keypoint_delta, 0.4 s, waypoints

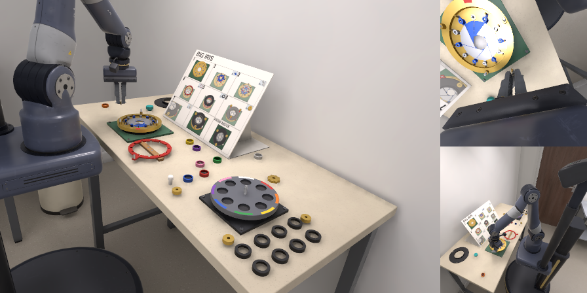R -332 381 1127, -1 100 0, -93 -1 -35, 8. Base. Camera 468, 4 43 90, 100 -9 0

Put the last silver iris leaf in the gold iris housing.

R567504425495501492508501504 B500500500
